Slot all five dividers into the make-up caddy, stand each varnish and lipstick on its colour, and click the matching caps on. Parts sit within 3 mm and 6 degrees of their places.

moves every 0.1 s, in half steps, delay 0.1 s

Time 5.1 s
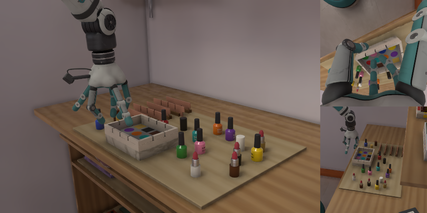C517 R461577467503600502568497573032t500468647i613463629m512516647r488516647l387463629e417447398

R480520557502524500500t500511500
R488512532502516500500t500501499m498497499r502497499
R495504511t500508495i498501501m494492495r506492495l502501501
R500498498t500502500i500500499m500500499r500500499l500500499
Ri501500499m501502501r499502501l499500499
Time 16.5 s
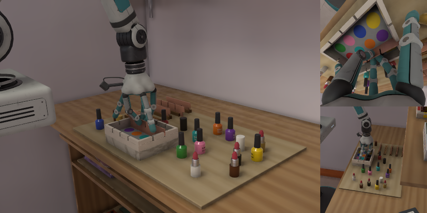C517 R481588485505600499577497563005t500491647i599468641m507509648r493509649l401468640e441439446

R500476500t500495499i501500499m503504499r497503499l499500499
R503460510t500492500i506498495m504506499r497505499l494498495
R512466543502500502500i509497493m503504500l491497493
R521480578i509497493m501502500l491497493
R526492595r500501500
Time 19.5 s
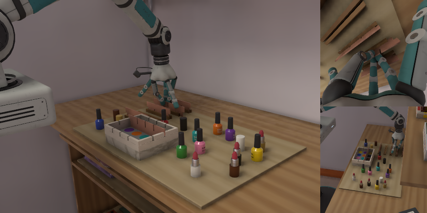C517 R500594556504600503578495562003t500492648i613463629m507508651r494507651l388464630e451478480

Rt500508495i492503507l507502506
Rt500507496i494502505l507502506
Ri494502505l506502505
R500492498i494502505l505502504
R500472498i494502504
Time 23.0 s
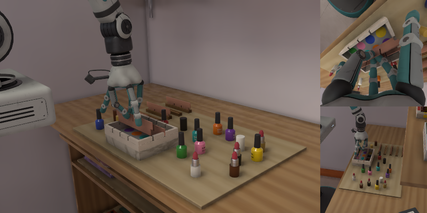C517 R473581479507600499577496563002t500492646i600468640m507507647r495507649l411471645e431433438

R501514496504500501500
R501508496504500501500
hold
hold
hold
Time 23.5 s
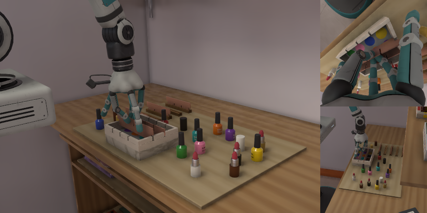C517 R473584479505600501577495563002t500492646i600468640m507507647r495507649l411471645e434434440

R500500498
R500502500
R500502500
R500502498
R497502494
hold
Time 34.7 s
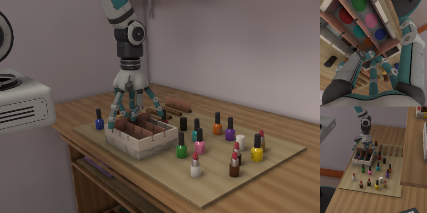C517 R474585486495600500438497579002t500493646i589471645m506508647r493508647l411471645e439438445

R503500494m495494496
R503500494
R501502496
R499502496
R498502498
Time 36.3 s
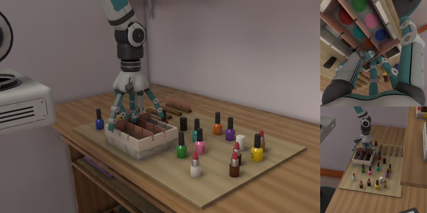C517 R474586486495600500438497579002t500493646i589471645m506508647r494508647l411471645e439438445

R500488498m496495496
R502492498498500502500
hold
hold
hold
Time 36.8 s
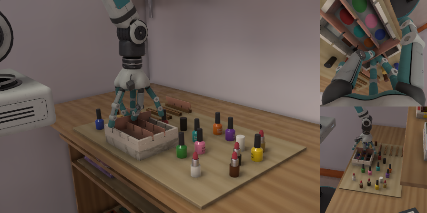C517 R474584486493600499438496579002t500492646i589471645m506507647r494507647l411471645e439438445

R498500498
R496500499
R498500498
R500500498
R501502496
R501500494r505494496
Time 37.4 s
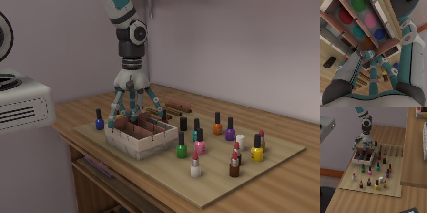C517 R474585486493600499438496579002t500492646i589471645m506507647r494507647l411471645e439438445

R503500494
R503500494
R501502496
R498506498
hold
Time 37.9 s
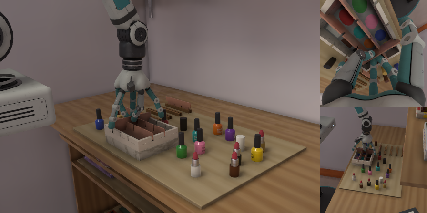C517 R474586486493600499438496579002t500493646i589471645m506508647r494508647l411471645e440438445

R498502500
R496500501
R496500501
R498500498
R501502496
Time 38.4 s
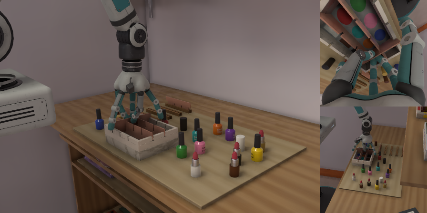C517 R474587487493600499438496579002t500492646i589471645m506507646r494507647l411471645e440439446

hold
hold
R499498496
hold
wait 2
R499492496
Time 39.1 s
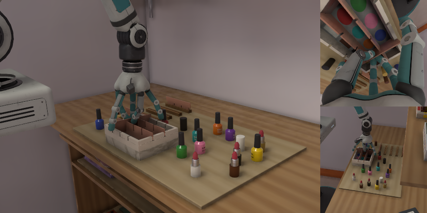C517 R474587486493600499438496579002t500492646i589471645m506507646r494507647l411471645e440439446

R499488496
R500486498
R498486498502500498500
hold
R500496498
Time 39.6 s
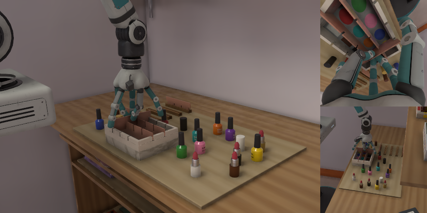C517 R474584486494600500438496579002t500492646i589471645m506507646r494507647l411471645e439438445

hold
hold
hold
R497500496
R498502498
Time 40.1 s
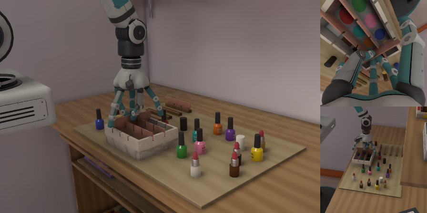C517 R474584486494600500438496579002t500492646i589471645m506507646r494507647l411471645e439438445

R498504498
R500502498
R501500496
R501500494
R503500494
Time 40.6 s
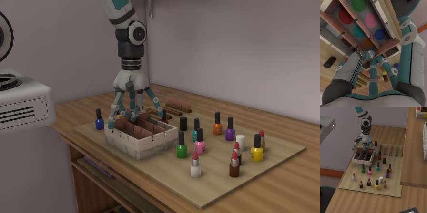C517 R474585486494600500438496579002t500492646i589471645m506507646r494507647l411471645e439438445

R503500494
R501502496
R499506496
R498506498
R496502501
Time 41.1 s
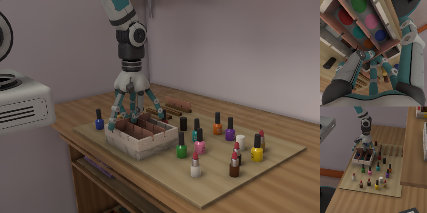C517 R474586486494600500438496579002t500492646i589471645m506507646r494507647l411471645e440438446

R496500501
R496500501
R498500498
R501500496r505495496
hold
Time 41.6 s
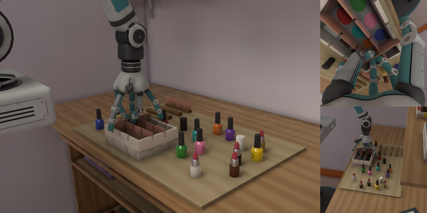C517 R474587486494600500438496579002t500492646i589471645m506507646r494507647l411471645e440439446

Rr505494496
hold
hold
R499504496t500503499m498498499r503497498
R499506496t500499500m500499500r500500499
Rm500501500r500501500
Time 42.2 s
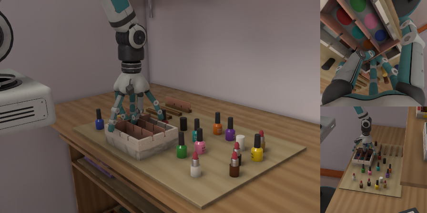C517 R474588486494600499438496579003t500492647i589471645m507508647r494507647l411471645e440439446

R500498498r499501500
R500496498t500499500m501501500
R500492498t500499500r499501500
R500478500502496500500t500495500i502500499m502504500r497504500l498500499
R501464504502492500500t500493500i512496493m503505500r497505500l488496493
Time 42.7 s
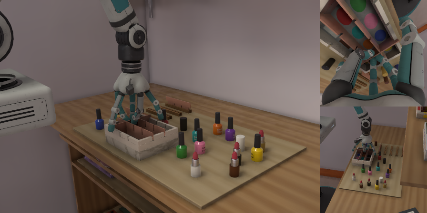C517 R474587486494600500438496578007t500490647i589471645m508509647r492509647l411471645e440439446

R500468514500480500500i513496492m502504500r498504500l487496492
R500482526500468500500i513496492l487496492
R499492535500464500500i512496491l488496491
R501494534502462500500i510497492l490497492
R499494535502462500500i508497493l492498494
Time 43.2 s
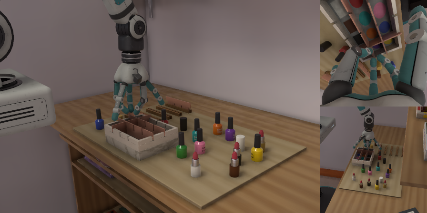C517 R474581493494600498420496560017t500483647i606466635m510513647r490513647l394465635e437438446

R499494533502464500500
R499496535502464500500l498499498
R501498534502464500500
R501498534502464500500
R499498535502464500500l499500499
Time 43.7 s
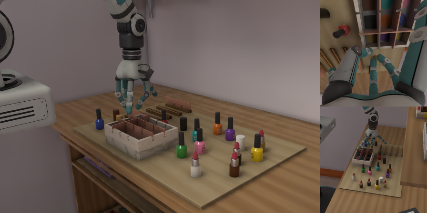C517 R474581503495600498404496529018t500483647i612463629m510513647r490513647l388464630e437440451

R499500533502464500500
R501500534502462500500
R501500534502462500500
R500500532502464502500
R499500533502464502500
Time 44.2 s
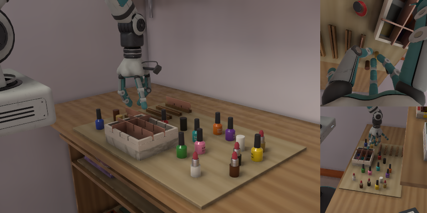C517 R474581514496600497400496493018t500483647i612463629m510513647r490513647l387464629e438444457

R499502535502464500500
R501504534502464500500
R500508532502464500500
R498512531502464502500
R498516529502464502500
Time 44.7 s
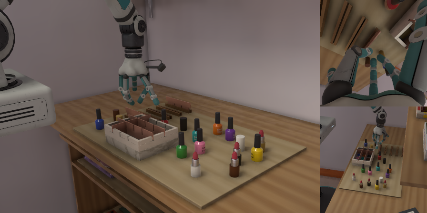C517 R474583524496600497409495459018t500483647i612463629m510513647r490513647l387464629e439448463

R501522522502466500500
R500526514502472500500
R499518506502484500500
hold
hold
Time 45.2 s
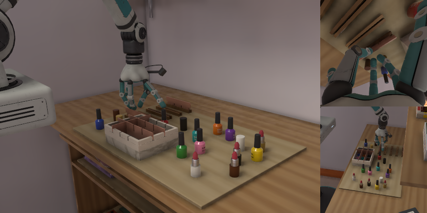C517 R474589529496600497422495438018t500483647i612463629m510513647r490513647l387464629e440453468

hold
R499516496t500504500m497497500r503496500
R499534496t500505500m496496500r504495500
R500528498t500505500m496495500
R500512498t500506500m496495499r504495499
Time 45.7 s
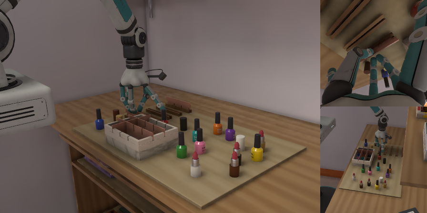C517 R474593528496600497422495438010t500487647i612463629m508511647r492510648l387464629e441455470

Rt500505500m496494500r505494501
Rt500506500m495494502r505494502
Rt500502499m495495501
Rt500505496i498501502m495496494r504495494l503501503
Rt500507495i495502505m494494491r506494492l506502505
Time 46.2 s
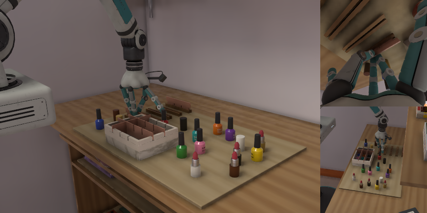C517 R474594528497600497422495438003t500491648i612463629m507507651r494507651l387464629e441456470

Ri494502505
Rt500506496i494502505r505495494l506502505
R500494498t500505497i494502505l506502505
R499472496i494502505r504494496l506502505
R501448494500504500500t500504498i494502504l506502504
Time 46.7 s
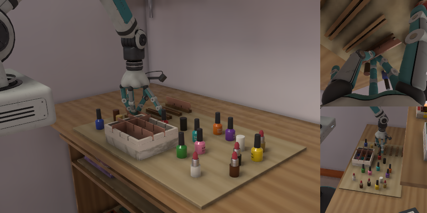C517 R474593528496600497422495438002t500493645i605466636m506508647r494508648l396466636e441456470

R500438488500518500500i494502504l507502504
R501442480500530500500i494502504r505493496l507502504
R502452473500536500500i493502504l507502504
R503462467500538502500l506502503
R505470461500538502500m495494496l506502503
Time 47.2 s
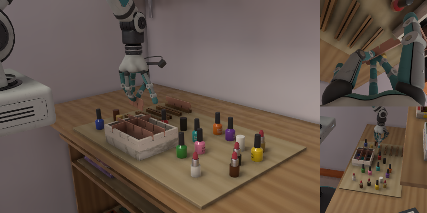C517 R474579524496600498409496458002t500493646i595469643m506508647r494507648l405469642e438447462

R506476457500536500500i497501501
R506482455500536500500
R505486453500538500500i497501501l502500501
R504490453498536500500
R505492451498536500500
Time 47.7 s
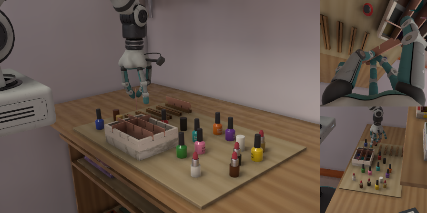C517 R476574512495600500400495493002t500492646i590471644m506508647r494507648l410471645e437441453

R505496451500536500500
R505498451500536498500
R503498451498536498500
R505498451500538500500
R505498453500538500500
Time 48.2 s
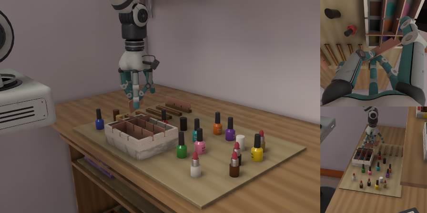C517 R477574501496600501403496524002t500492646i590471645m506508647r494507648l411471645e435437446

R505498451500536500500
R505498451500536500500
R505498451500536500500
R505498451498536500500
R505500453498536500500
